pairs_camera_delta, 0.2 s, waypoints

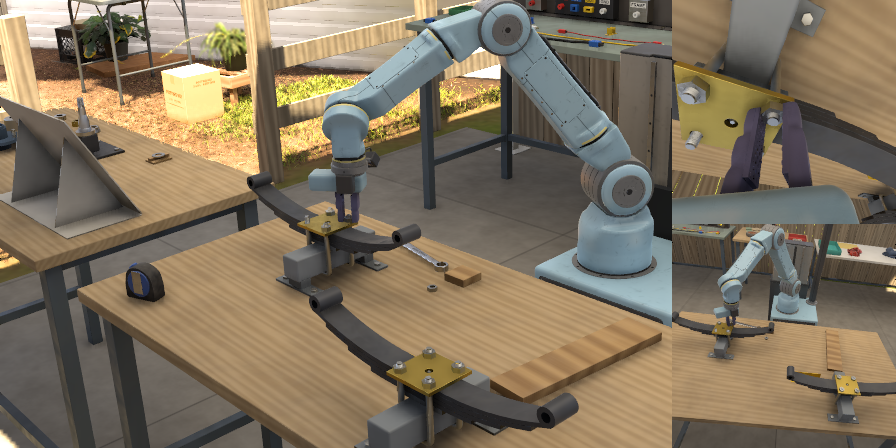R 31 -17 1919, 6 93 37, 96 5 -28, 16. Camera 824, -7 -93 -37

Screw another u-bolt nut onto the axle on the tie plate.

position x=-1 y=+1 z=-3 rotation rx=+1.8 ry=+24.2 rz=+9.7 grip=-9
